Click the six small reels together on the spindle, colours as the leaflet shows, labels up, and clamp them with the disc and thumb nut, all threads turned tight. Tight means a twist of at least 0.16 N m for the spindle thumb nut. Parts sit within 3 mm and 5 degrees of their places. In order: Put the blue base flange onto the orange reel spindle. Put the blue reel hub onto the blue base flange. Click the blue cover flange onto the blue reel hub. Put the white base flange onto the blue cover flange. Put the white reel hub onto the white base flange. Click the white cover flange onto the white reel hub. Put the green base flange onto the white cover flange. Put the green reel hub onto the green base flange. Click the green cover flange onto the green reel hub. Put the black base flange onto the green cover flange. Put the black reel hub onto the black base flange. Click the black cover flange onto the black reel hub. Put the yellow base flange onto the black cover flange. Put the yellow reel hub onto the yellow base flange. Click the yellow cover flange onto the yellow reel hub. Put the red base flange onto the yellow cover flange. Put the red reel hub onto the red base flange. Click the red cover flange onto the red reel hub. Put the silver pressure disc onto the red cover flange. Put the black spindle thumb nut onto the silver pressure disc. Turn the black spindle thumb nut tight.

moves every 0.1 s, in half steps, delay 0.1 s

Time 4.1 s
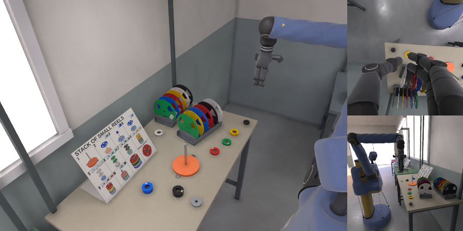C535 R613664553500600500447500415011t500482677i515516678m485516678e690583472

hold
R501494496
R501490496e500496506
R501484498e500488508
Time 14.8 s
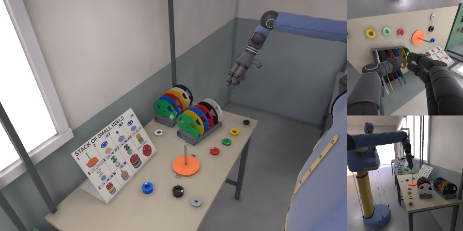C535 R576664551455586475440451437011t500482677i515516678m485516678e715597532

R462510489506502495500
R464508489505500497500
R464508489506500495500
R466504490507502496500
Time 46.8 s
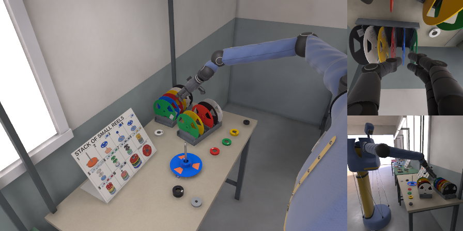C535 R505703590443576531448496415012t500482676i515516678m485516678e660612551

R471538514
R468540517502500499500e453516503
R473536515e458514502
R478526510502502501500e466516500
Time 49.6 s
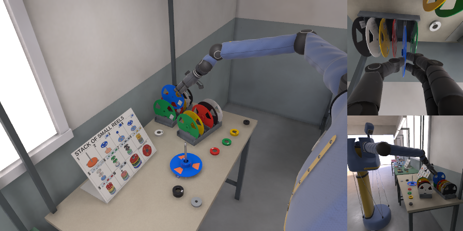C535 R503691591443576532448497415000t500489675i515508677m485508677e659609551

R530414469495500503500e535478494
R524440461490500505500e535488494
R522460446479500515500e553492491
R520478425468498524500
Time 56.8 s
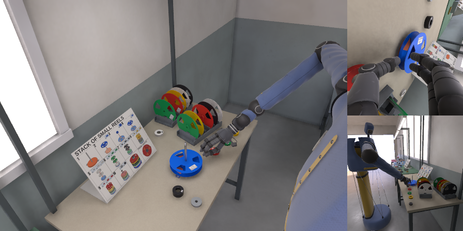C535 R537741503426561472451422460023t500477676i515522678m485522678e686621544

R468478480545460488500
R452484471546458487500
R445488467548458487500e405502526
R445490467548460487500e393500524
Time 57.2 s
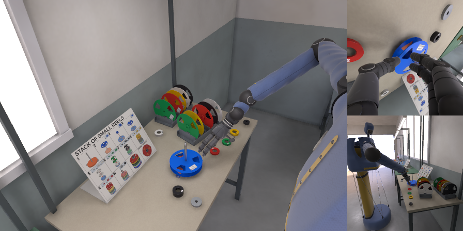C535 R533736501437573474461441430023t500476676i515522678m485522678e677619547

R446490465547460489500e385500520
R445490467545462488500e382500517
R444496477534472491500e389502508
R441502489521482494500e405500505
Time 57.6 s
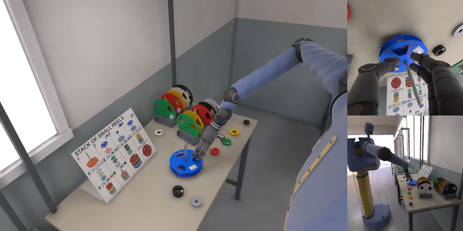C535 R522735495449585484482471406023t500476676i515522678m485522678e654619551

R442508497511492497500
R448512501505498497500
R466516500
R484520499
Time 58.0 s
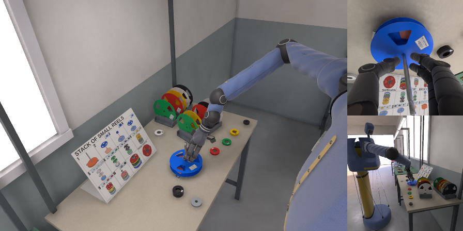C535 R509737494454588490492485401023t500476676i515522678m485522678e638620552

R497518497
R501514498
R501516498
R501520498t500498501
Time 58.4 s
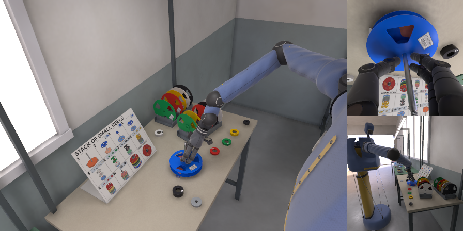C535 R507740494454588490492485401023t500477676i515523678m485522678e635622551

R501522496
R501520496
Rt500501501i500498500m500498500
Rt500504499i500495499m500496499
R501516496t500505499i500493499m500494499
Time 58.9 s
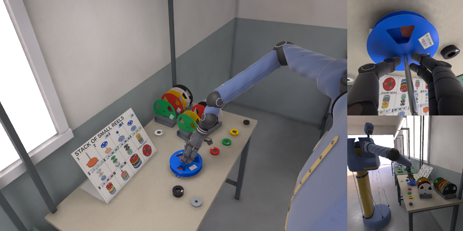C535 R507741494454588491492485401022t500478675i515524678m485522678e635622551

R502498494i500493499m500496499
R501474496
R501434496t500499501i500497500m500501500e515464507
R503396497t500494502i500504501m500505501
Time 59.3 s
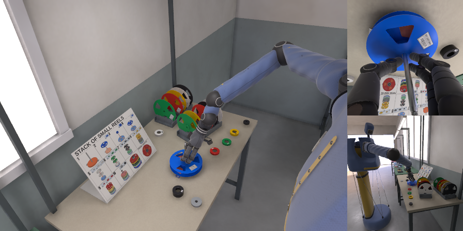C535 R507739494455589490492485402012t500483674i515519677m485517677e635622551

R502376494t500492502i500506501m500507501
R502372494t500493501m500506501
R501386498e513448504
R502406501t500504500i500497500m500496500e513450504
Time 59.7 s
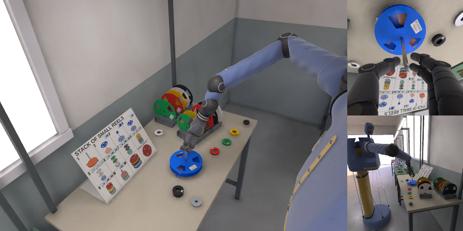C535 R507719494454588490492485401023t500477676i515522678m485522678e639611553

R512434516501504498500t500504500m500496500e523464501
R528456538501510496500t500504500i500496500m500496500
R547470566501516496500t500504500i500496500m500496500
R560476585501520496500t500501500i500500501m500500501
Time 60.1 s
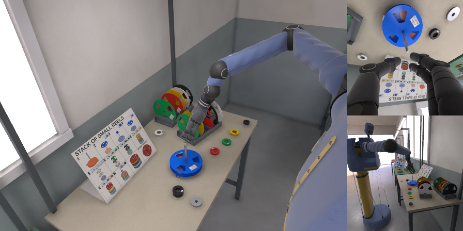C535 R509702497454588492490486402020t500478676i515521678m485521678e644603553

R569484598502524494500t500506498i500496499m500495499
R570488602502524494500t500501500i500498500m500498500e586488490
R569492604502524492500t500505498i500495498m500495498
R569492604502526492500t500499501i500499500m500500501
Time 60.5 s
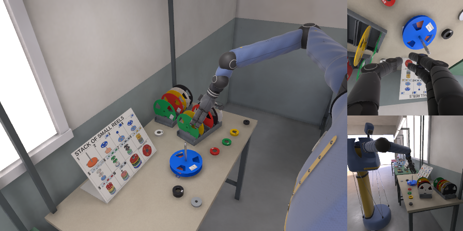C535 R524698519457590500472487405011t500483675i515517677m485517678e662601551

R569494604502526492500t500503499i500497499m500497499
R571492605504526495500t500508497i500494498m500493497
R571492605504526495500t500500501i500500501m500499499e561496483
R573492605502526492500t500495503i500503502m500504502
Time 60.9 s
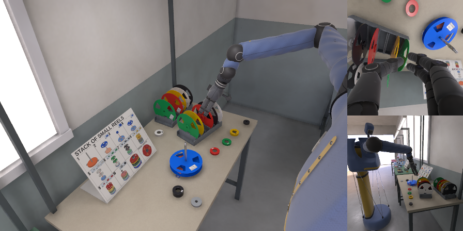C535 R538697542461592508455489411004t500487674i515514676m485513676e678601548

R571492605502526492500t500494503
R568494602504526493500
R564494594504524495500m500501500
R553492581504520495500
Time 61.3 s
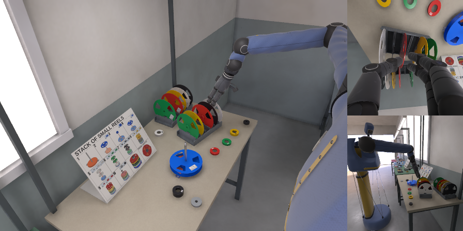C535 R554696565468593516439492421011t500483677i515516678m485516678e688601545

R541494558503514497500
R525494537503510497500
R512496516
R503496503
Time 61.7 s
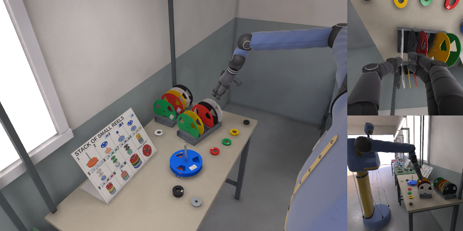C535 R563696579472594520430494428011t500482677i515516678m485517678e693601543

hold
hold
hold
R496514501
R490532505
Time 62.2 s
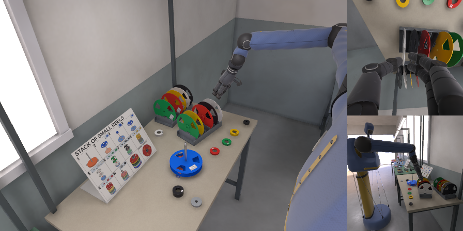C535 R563696580472594521430495429011t500482677i515516678m485517678e693601543

R486548511e476504510
R484552510502500499500e474502511
R487544509
R490534505
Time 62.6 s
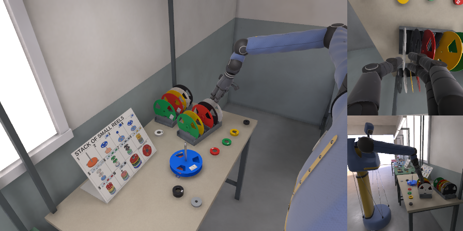C535 R561705582473594521430496429011t500482677i515516678m485517678e688601545

R494526505
R495522503
R498514501
hold
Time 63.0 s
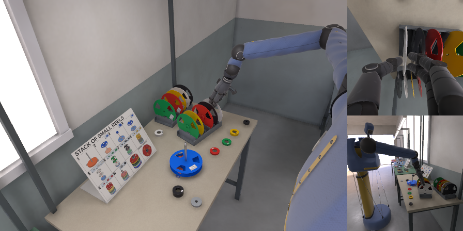C535 R559712584474594522430497429011t500482677i515516678m485517678e685603546

hold
hold
hold
Rt500505500i500496500m500496500
R499500498i500495500m500495500
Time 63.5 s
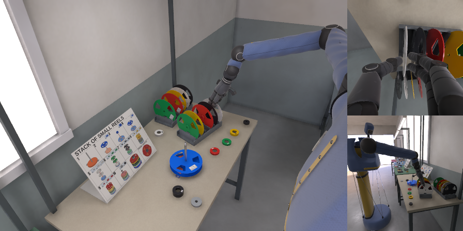C535 R559713584473594522430497429011t500482677i515516678m485517678e685603546

Rt500506500i500495500
Rt500505500i500494500m500495500
Rt500505500i500495500m500495500
Rt500500499i500500499m500495500
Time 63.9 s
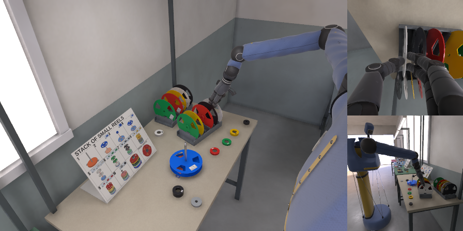C535 R559714584473594522430497429001t500488677i515511679m485512678e684603546

Rt500511495i500491496m500493497
R501494496t500523488i500483492m500485492
R504478495t500531482i500476488m500479488
R504458493
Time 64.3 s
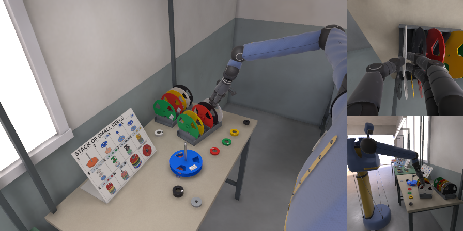C535 R559714584473594522430497429000t500489677i515510678m485509678e684603546

R508434488m500478489
R511416484t500528484
R514396481
R517384478
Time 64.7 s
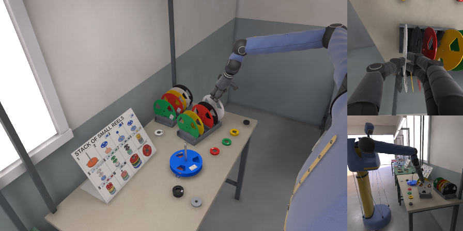C535 R560702583473594522430496429000t500491676i515510678m485510678e688601544

R517380478
R515386477498502499500
R511406470495502503500
R503426461491502510500
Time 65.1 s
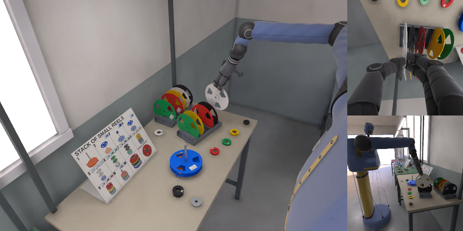C535 R564678579472594522429496429000t500491676i515510678m485510678e693598543

R493448439482502520500
R482464420474502532500
R472490404465502540500
R462512397461502547500
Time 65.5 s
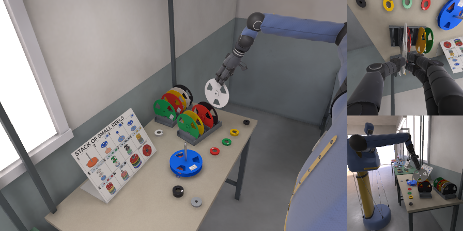C535 R563668569463592514429483431000t500491676i515510678m485510678e702599539

R454534396458500550500
R449544397458500550500
R450548402458500550500
R453548405460500549500
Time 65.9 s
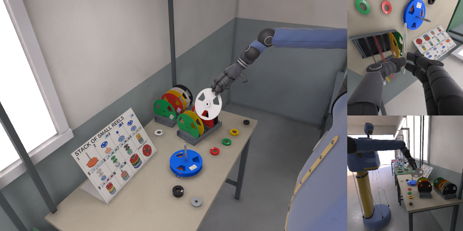C535 R552673545434574490442440445000t500491676i515510678m485510678e715601531

R457548412463500545500
R459548413464502544500
R459550415464502544500
R461550420467502542500
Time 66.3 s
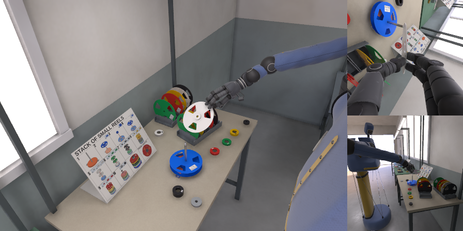C535 R541683526415546474464413465000t500491676i515510678m485510678e716603531

R463548422468502538500e415532548
R464550426470502537500e394538554
R464548433473502534500e376550553
R471554437476502530500t500527484m500477488
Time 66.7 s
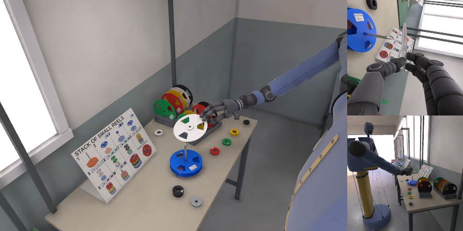C535 R533692511406515468488402487000t500491676i515510678m485510678e700609539

R478556448480502525500
R487556461486502519500
R492546477e451560504
R498534491e482542497
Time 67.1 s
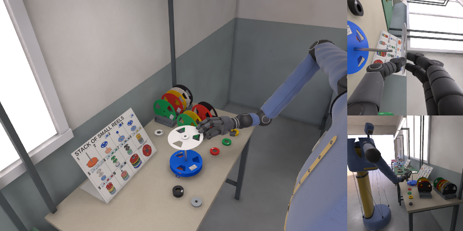C535 R527703501405495468505400501000t500491676i515509678m485510678e678622546

hold
hold
hold
hold
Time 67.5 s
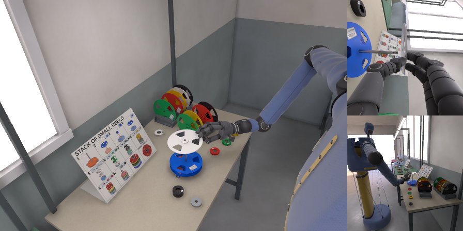C535 R527708500405493469506400502000t500491676i515510678m485510678e675627546

hold
R504508507
R506516516
R504520514
R503518505
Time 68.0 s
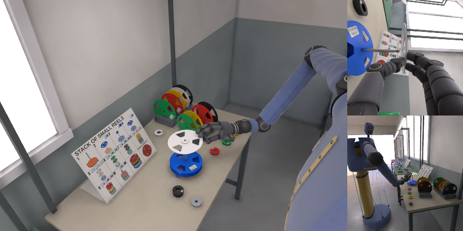C535 R528710502405494469506400502000t500491676i515510678m485510678e675628546

R502518501
R501516498
R499508496
hold
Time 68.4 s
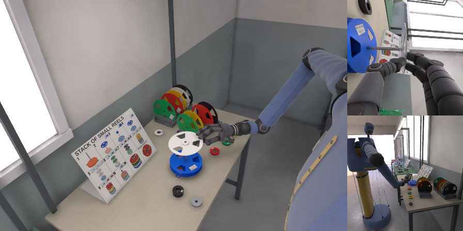C535 R528714503405493469506400502000t500491676i515510678m485510678e673630546

hold
hold
hold
R501500498t500514494i500488495m500487495
Rt500499500i500499500m500499500
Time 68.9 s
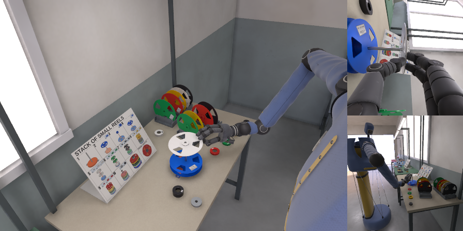C535 R528715503405494469506400502000t500491676i515510678m485510678e673631546

R501500496t500499500i500501500m500501500
Rt500498499i500502499m500502499
Rt500497499i500503499m500503499
Rt500492500i500508500m500508500
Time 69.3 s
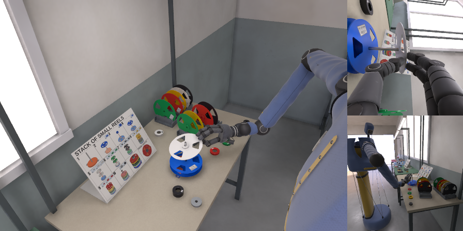C535 R528716503405494469506400502001t500488676i515512678m485512678e673631546

Rt500490500
R501498498t500493500m500505500
R497508495503500490500t500498501i500502500
R496520493506500479500
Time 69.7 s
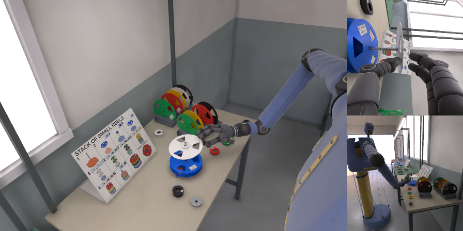C535 R528716503405494469506400502018t500478676i515519678m485519678e673631546

R495534490512500468500e530472498
R493542488514500460500
R493548488515500457500
R491548487513500456500
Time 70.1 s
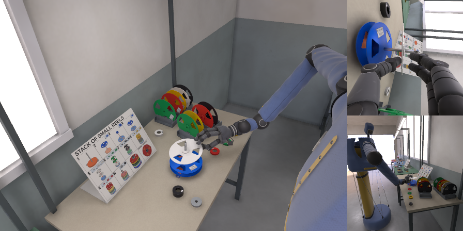C535 R526725501406518470483402494018t500479677i515520678m485520678e677626546

R491546487513500458500
R493542489514500460500
R500532492512498468500
R507520496507498477500
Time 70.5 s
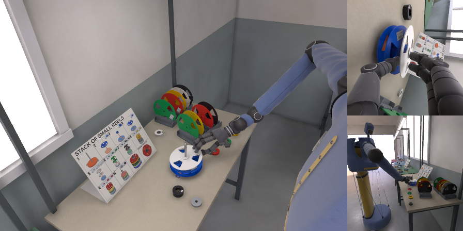C535 R525736500416546473456411486018t500479677i515520678m485520678e675622547

R516510501
R520504504
R522506504
R520512504
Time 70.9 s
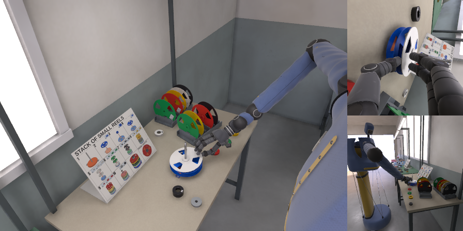C535 R529739500419552473450415484017t500480677i515520678m485520678e676620547

R516518503t500498500e502500501
R514522502e498502501
R513524504t500493502e494506500
R512520502t500496501
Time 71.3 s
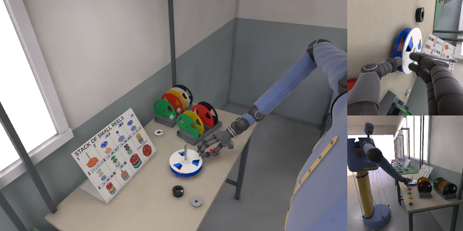C535 R532743501419553473450415484017t500480676i515520678m485520678e677620547

R509510498t500499500
Rt500501500
Rt500501500
R499496498
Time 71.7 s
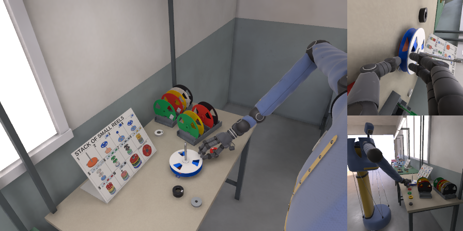C535 R533745502419552473450415484018t500479677i515520678m485520678e676621547

hold
hold
hold
R500498500
hold
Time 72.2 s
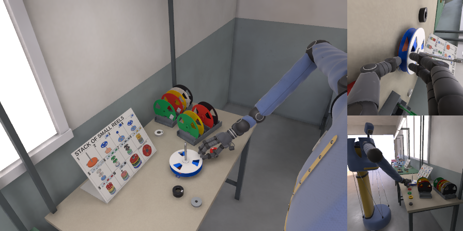C535 R533745502419553473450415484018t500479677i515520678m485520678e676621547

hold
hold
R511482499t500492500i500508500m500508500
R520466504t500483500i500517500m500517500
R527454508502500499500t500477500i500524500m500523500
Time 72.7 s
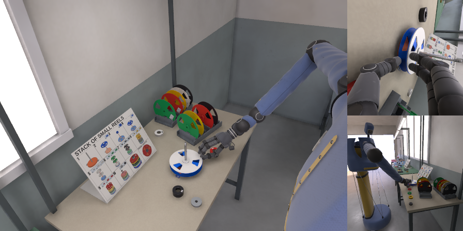C535 R533745502419553473450415484019t500479677i515520678m485520678e677620547

R521450508505500497500t500482500i500519500m500519500
R493456515511498493500m500511500
R461464520516496488500
R425470526524494484500
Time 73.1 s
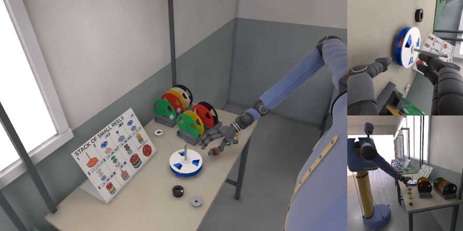C535 R538736504420554475449416482065t500455677i515543678m485543678e686615545

R403474530529494479500e408484527
R390480534534494477500e374478531
R382484538537492475500e358478528
R385490543537490475500e349476522
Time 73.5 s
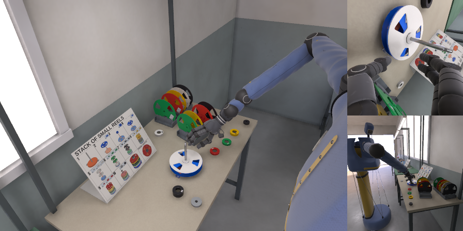C535 R521731511428567482441427466070t500453677i515546678m485545678e668612550

R390494553534486477500e350472513
R398500568534484479500e357470505
R404502578533482481500e361474496
R411506582532480483500e369474490
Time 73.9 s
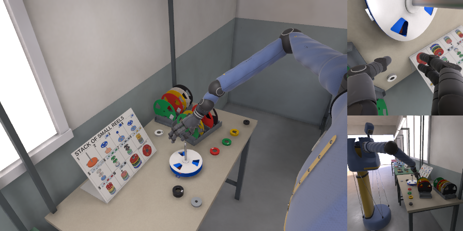C535 R496731525442582496435451442070t500453677i515546678m485546678e638606553

R417508588530480484500
R428512595530480484500
R438514596529482486500e403492481
R452512590524484490500
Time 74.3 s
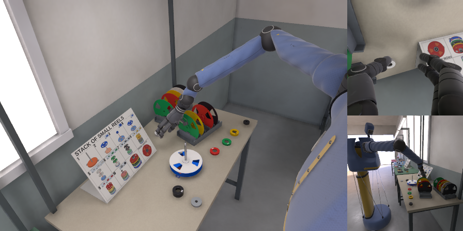C535 R480733541451587504440470426070t500453677i515546678m485546678e613602550

R466510580521486494500
R480508559516490494500
R489504538511494497500
R495502517
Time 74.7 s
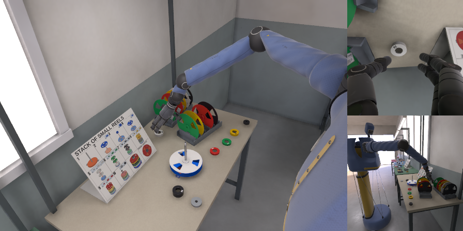C535 R470737561457589513449488415070t500453677i515546678m485546678e601601547

hold
R501498498
hold
hold
hold
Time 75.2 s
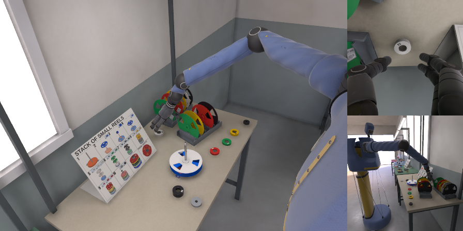C535 R469737564457589515450490414070t500453677i515546678m485546678e600602547

hold
hold
R503496497
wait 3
R496508501e481506494
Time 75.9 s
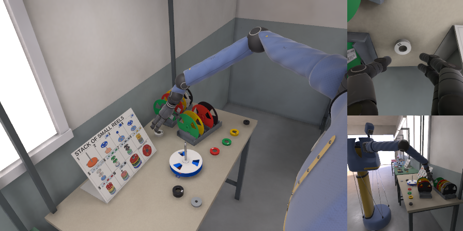C535 R470737564457589515450490414070t500453677i515546678m485546678e600602547

R493524504
R492534506
R494538507
R494532505
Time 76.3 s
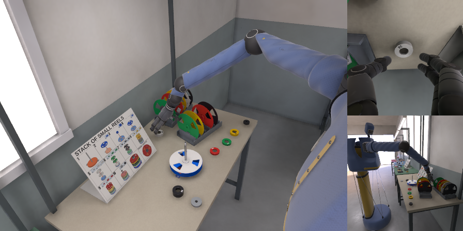C535 R468743566457589515450490414070t500453677i515546678m485546678e597604546

R498528499
R501524498
R501520498
R501510498
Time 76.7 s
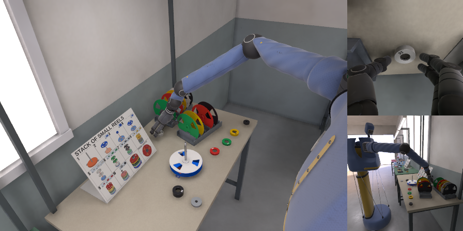C535 R467750566457589515450490414070t500453677i515546678m485546678e595609545

R501502496
hold
Rt500499500
Rt500504500i500496500m500496500
R501500496t500512500i500488500m500488500
